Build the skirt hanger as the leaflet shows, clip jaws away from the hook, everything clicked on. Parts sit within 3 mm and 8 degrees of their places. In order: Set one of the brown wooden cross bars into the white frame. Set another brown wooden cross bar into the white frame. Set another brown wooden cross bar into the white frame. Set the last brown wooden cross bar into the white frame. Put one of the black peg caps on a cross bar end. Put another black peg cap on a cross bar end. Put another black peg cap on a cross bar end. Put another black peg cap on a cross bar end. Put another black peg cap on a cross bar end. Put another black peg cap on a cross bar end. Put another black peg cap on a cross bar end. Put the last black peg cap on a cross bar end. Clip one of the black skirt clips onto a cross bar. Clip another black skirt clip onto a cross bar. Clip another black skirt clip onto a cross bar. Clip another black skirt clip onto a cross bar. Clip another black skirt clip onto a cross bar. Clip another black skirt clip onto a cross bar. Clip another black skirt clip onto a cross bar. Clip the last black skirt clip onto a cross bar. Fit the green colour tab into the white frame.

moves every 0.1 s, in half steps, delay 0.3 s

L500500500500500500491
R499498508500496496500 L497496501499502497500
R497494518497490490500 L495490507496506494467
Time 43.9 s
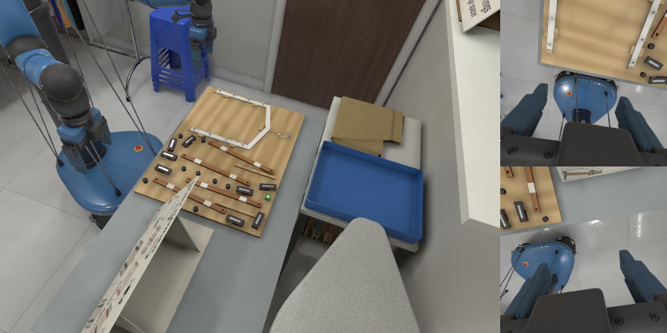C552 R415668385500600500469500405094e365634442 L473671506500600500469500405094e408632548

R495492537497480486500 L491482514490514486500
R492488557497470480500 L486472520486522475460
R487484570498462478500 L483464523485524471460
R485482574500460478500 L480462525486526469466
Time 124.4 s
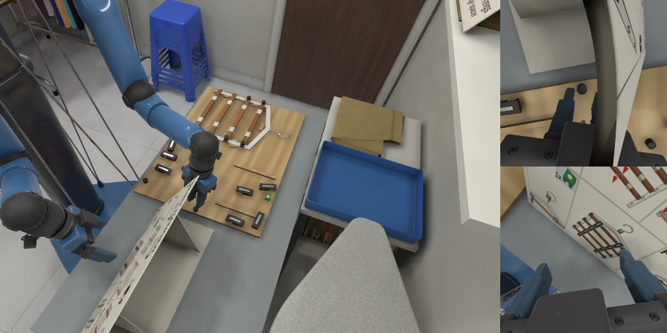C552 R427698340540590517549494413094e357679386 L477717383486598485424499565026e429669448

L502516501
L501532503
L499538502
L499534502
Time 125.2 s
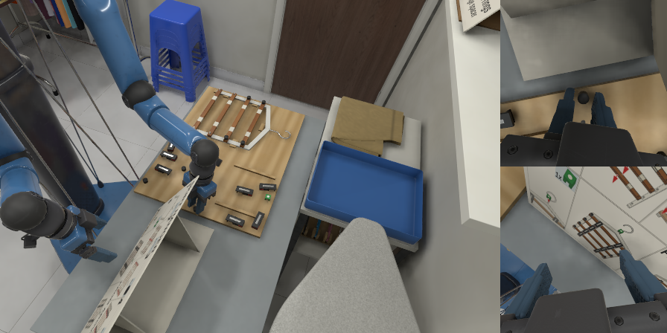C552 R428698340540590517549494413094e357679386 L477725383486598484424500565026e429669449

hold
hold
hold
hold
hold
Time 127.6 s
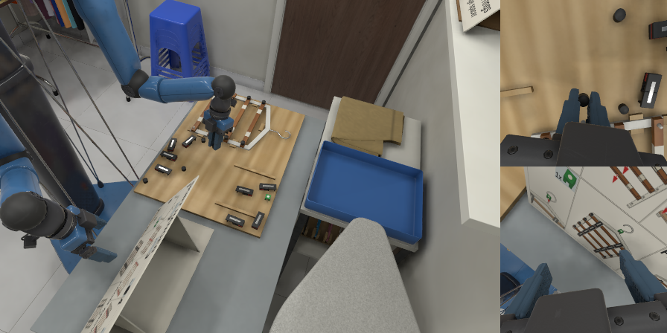C552 R427698340540590517550494413094e357679386 L488715444490598482422503563015e419677474

L526500625504498495500
L524500624505498498500
L521502625
L523500626504500501500
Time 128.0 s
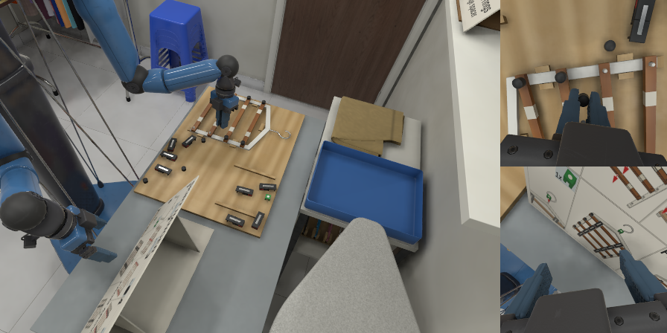C552 R427698340540590517550494413094e357679386 L494715471495598483421507561015e419678480

L522500624502498505500
L520500617502498507500
L518500605502500507500
L512500575500500506500
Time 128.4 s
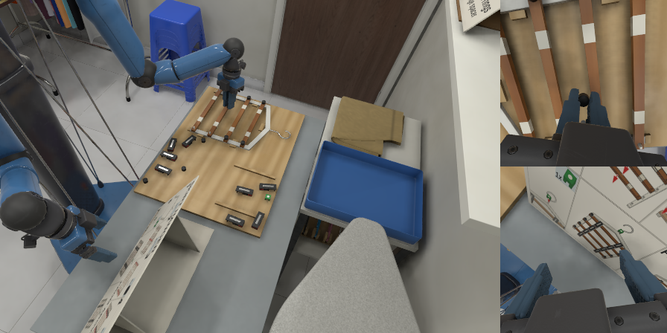C552 R427698340540590517550494413094e357679386 L498715498496599484421506561015e426676487

L507498545500500504500
L502498522501500503500
hold
hold
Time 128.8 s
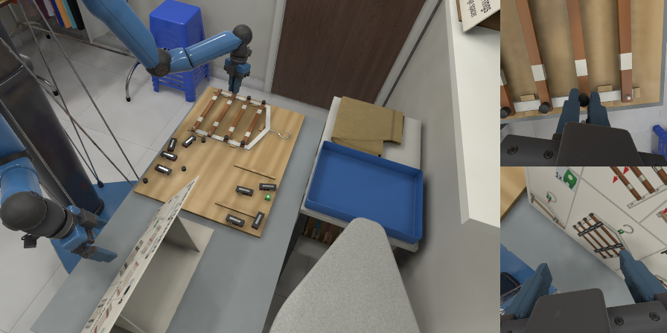C552 R428698341540590517550494413094e357679386 L502716520491598484420502560015e436670496

hold
L503506499499500502500
L503512499496500505500
L503514499
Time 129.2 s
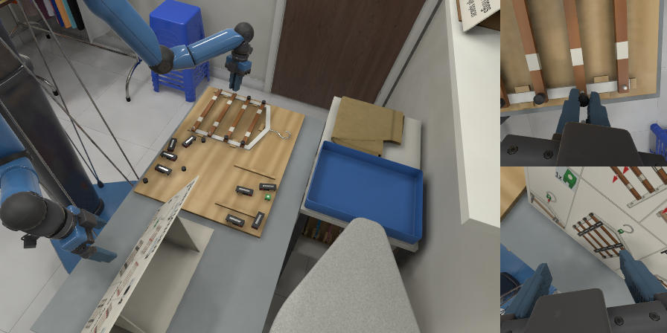C552 R427698340540590517550494413094e357679386 L502715523490598484420501560015e437669498

L502514501500500500500
L500516500
L498516499
L500516500
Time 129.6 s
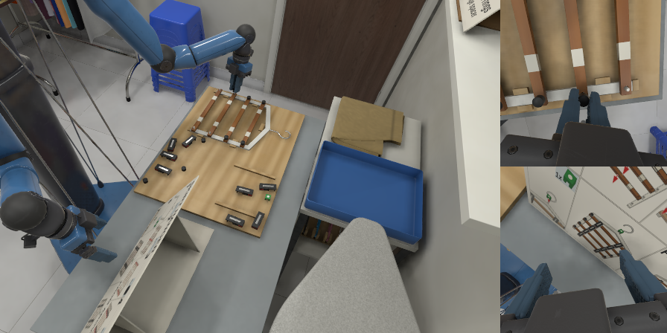C552 R428698341540590517550494413094e357679386 L503718523487598483420500560015e438669498

L500514500
L500512500
L500516500
hold
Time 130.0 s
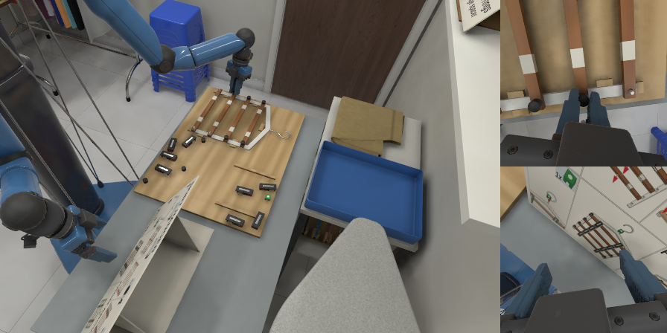C552 R427698340540590517549494413094e357679386 L503721523488598483420500560015e438669498

hold
hold
L500508500
L500502500500500500511
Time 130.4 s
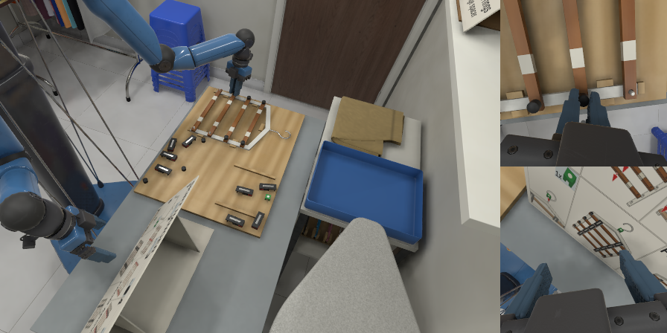C552 R427698340541590517549494413094e357679386 L502721523488598483420501560015e438669498

L500500500
hold
hold
L500500500
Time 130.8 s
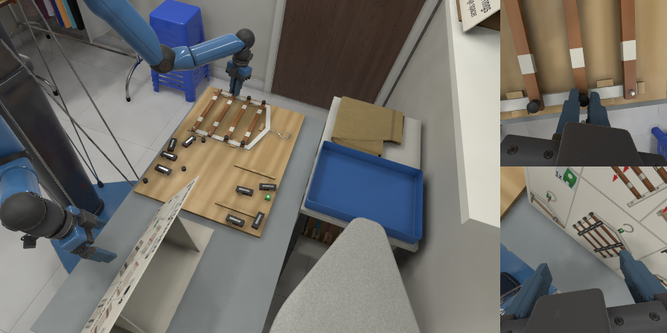C552 R427699340540590517549494413094e357679386 L503721523488598483420501560015e438669498

hold
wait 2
L500484500
L498470493
L490470471505496493500
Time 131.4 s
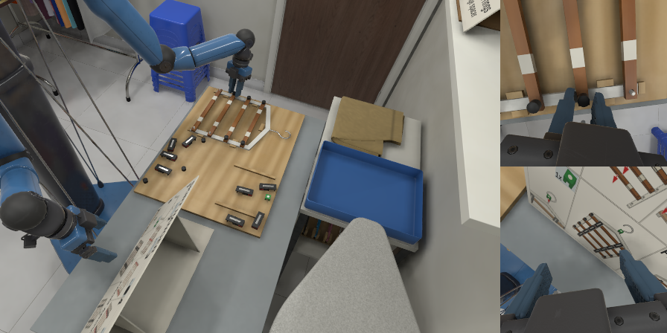C552 R428698340540590517549494413094e357679386 L503722523488598483420501560026e438669498

L479478443509492488500
L467488413508488490500
L457498392507486494500
L452504382503486497500
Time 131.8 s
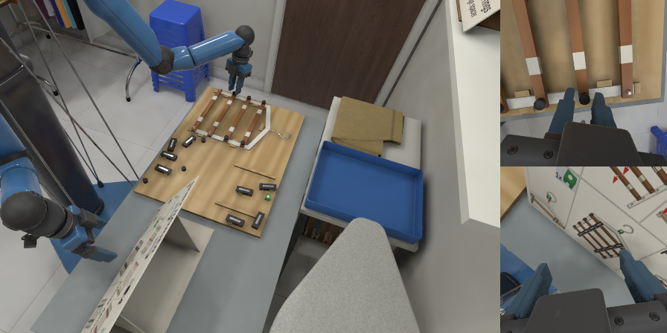C552 R428698341540590517549494413094e357679386 L502717520490598484420501559026e436670496

L453504380503484499500
L453504380502484501500
L451504381501486503500
L451502381503486503500
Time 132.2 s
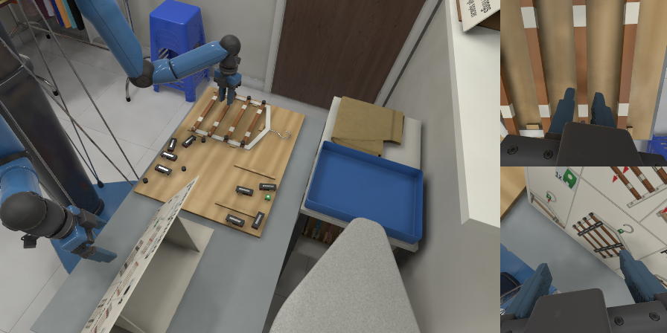C552 R427698340540590517549494413094e357679385 L493716498497599489414503551026e420677485

L451502379503486503500
L451504379503484503500
L451504381504484501500
L451504379504486500500
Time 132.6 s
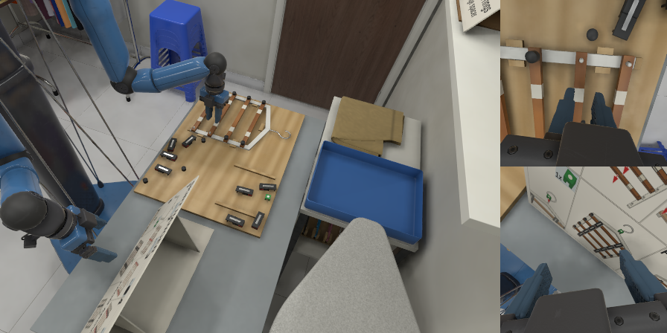C552 R428698341540590517549494413094e357679386 L483716472498600492409501541026e408679479

L453502380504486500500
L455502387503486497500
L460504397503486497500
L471502425503490499500
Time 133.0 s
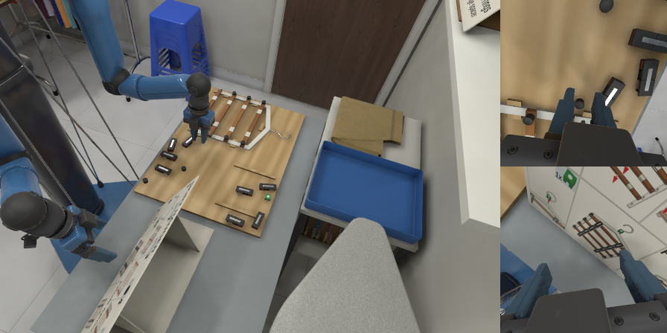C552 R428698341540590517549494413094e357679386 L473717446498600496405499531026e403680478

L482500452500494500500
L491502478
hold
hold
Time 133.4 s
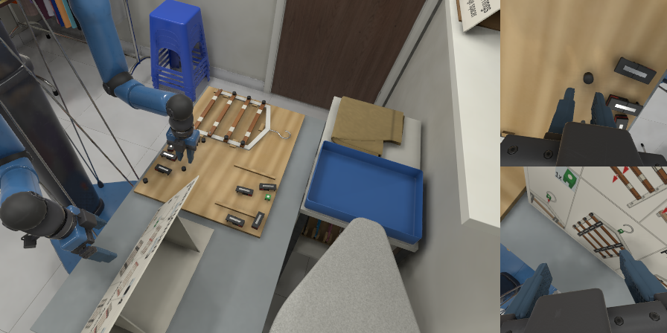C552 R427698340540590517549494413094e357679386 L464717424500600500402500521026e405680474

hold
L498516499
L498532499
L497538501
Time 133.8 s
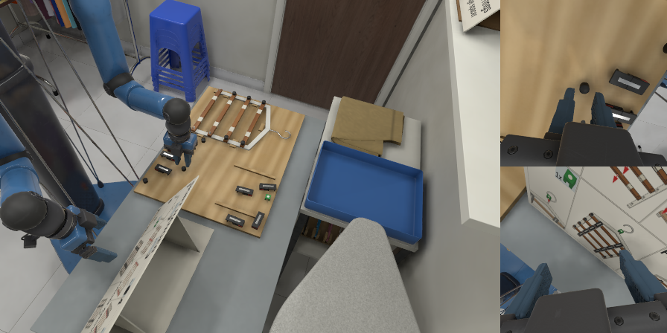C552 R428698341540590517549494413094e357679386 L463717422500600500402500520026e405680473

L499536502
L500522500
hold
hold
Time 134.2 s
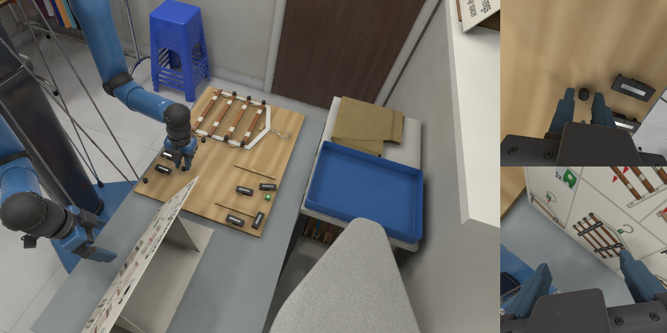C552 R427698340540590517549494413094e357679386 L463723422500600500402500520026e404680474

L500500500500500500474
hold
hold
hold
hold
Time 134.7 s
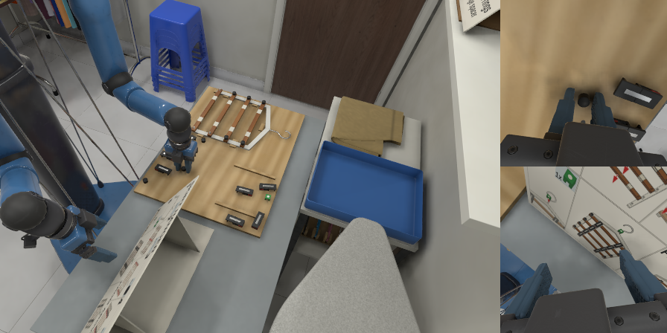C552 R427698340540590517549494413094e357679386 L463726422500600500402500520026e404680475

hold
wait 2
L497484501
L499468502
L507456515
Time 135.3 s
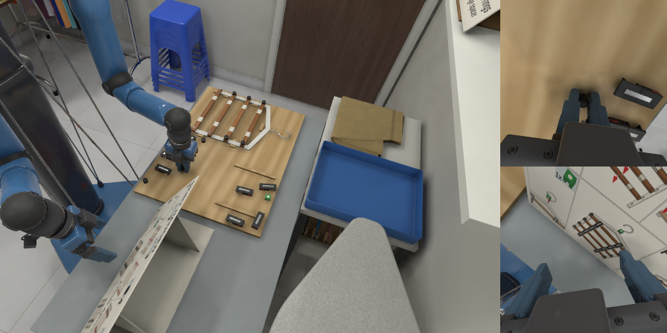C552 R427698340540590517549494413094e357679386 L463726422500600500402500520015e404680475

L515454533
L529468564
L541488590
L548498606
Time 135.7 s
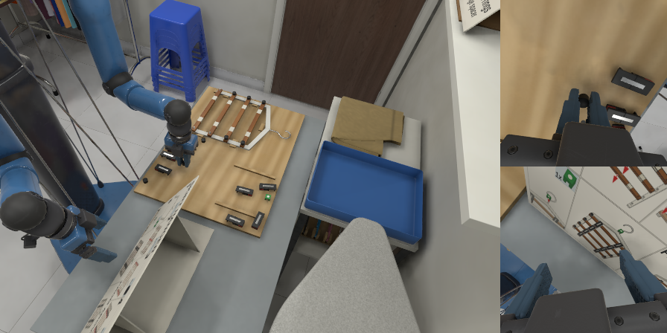C552 R427698340540590517550494413094e357679386 L464718425500600499402500520015e404680475

L550500611
L547500607
L543500595
L533500570
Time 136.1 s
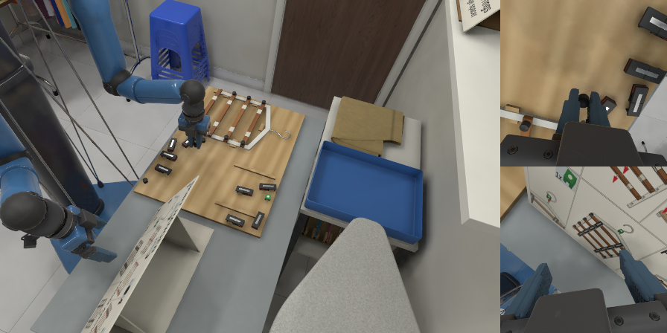C552 R427698341540590517550494413094e357679386 L473716444499600499402500520015e403680477

L520500544
L509500521
hold
hold
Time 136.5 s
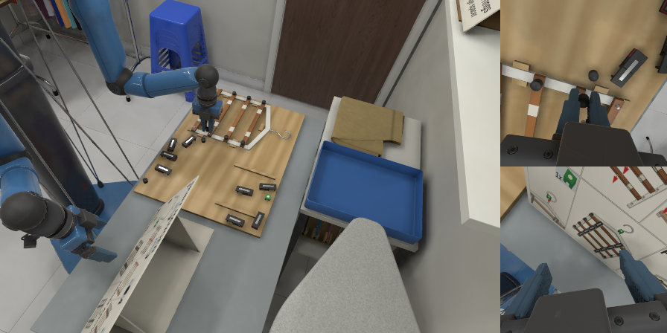C552 R428698341540590517549494413094e357679386 L481716463500600499402500520015e405680478

hold
L503506499
L503512499
L503514499
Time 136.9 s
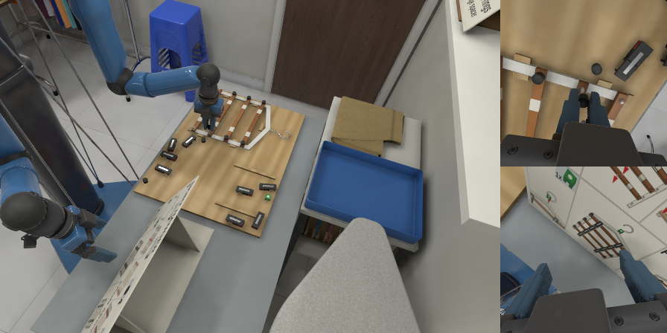C552 R427698340540590517550494413094e357679386 L481716464500600500402500520015e406680478

L500514500
L500516500
L500516500
L500516500
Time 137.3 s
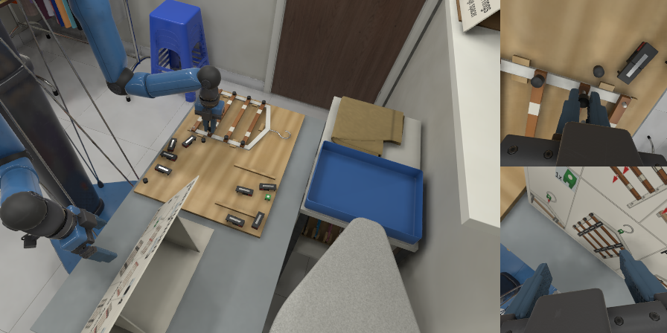C552 R428698341540590517550494413094e357679386 L482718464500600500402500520015e406680478

L500516500
L500514500
L500514500
hold
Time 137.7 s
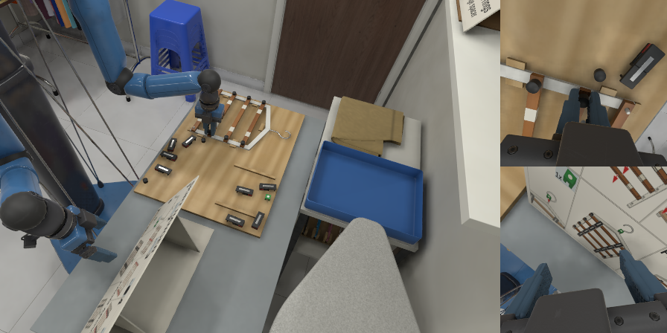C552 R427698340540590517549494413094e357679386 L482722464500600500402500520015e405680478

hold
L499508502
L499502502500500500511
hold
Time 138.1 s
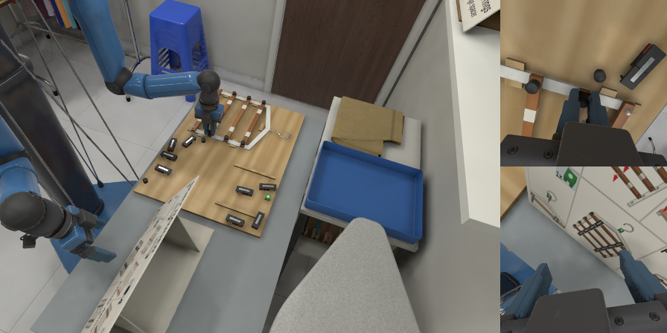C552 R427698340540590517549494413094e357679386 L482722464500600500402500520015e405680478

hold
hold
L500500500
hold
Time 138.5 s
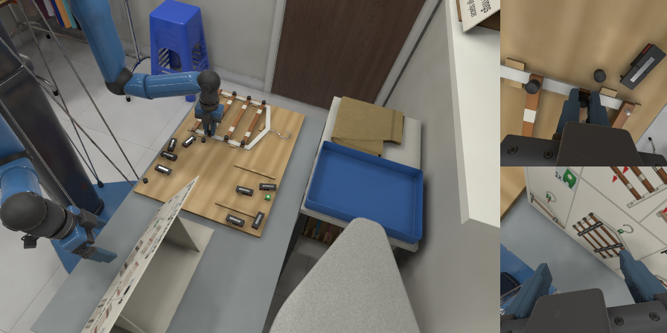C552 R428698340540590517549494413094e357679386 L482722464500600500402500520015e405680478

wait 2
L500484500
L497472497500498500500
L487474482500494500500
L477482470500488500500
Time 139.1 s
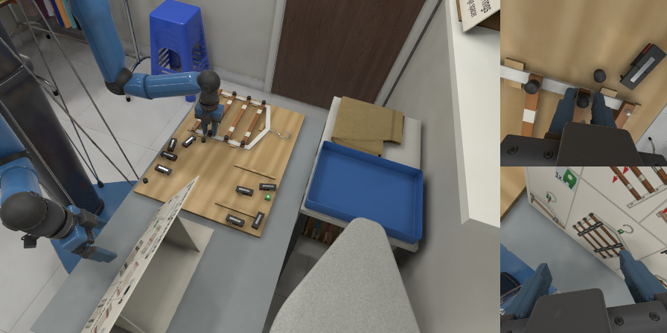C552 R428698340540590517549494413094e357679386 L482722464500600500402500520026e405680478

L473492469502488501500
L478502473500490500500
L489504485499494502500
hold
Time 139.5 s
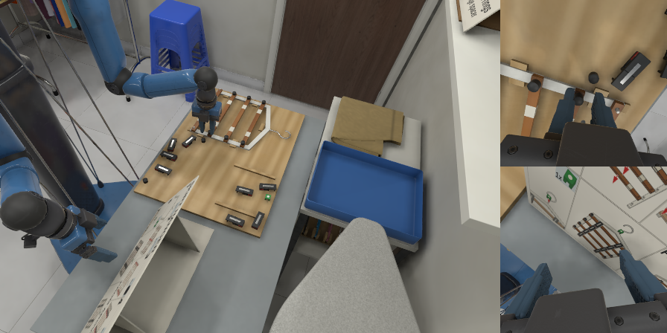C552 R428698341540590517549494413094e357679386 L479717460501600500401501516026e404680478

L500500500
hold
L500502500
L500516500
